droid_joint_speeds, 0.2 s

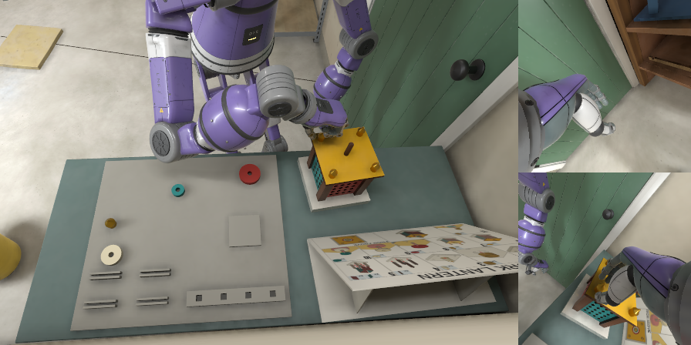R joints 61 22 -35 126 64 -91 -9, 384 22 1002, 3 12 -99, 21 97 13, 27, tips 16 26 124, 24 68 126, 6 68 125, -10 41 66. L joints 31 35 -96 62 -17 -55 158, 168 302 471, -5 -6 -100, -64 -77 8, 40, tips 15 -19 124, 21 -74 125, 4 -74 125, -12 -75 122. Torso joints 449. Base. Camera 682 -299 1572, -41 22 -89, 43 90 2

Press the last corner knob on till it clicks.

[0.00, 0.00, 0.00, 0.00, 0.00, 0.00, 0.00, 0.81, -0.004, 0.020, -0.003, 0.000, -0.030, 0.000, 0.000, -0.025, 0.000, 0.000, 0.000, 0.000, 0.00, 0.00, 0.00, 0.00, 0.00, 0.00, 0.00, 0.58, 0.000, 0.000, 0.000, 0.000, 0.000, 0.000, 0.000, 0.000, 0.000, 0.000, 0.000, 0.000, 0.000, 0.000, 0.000, 0.00]
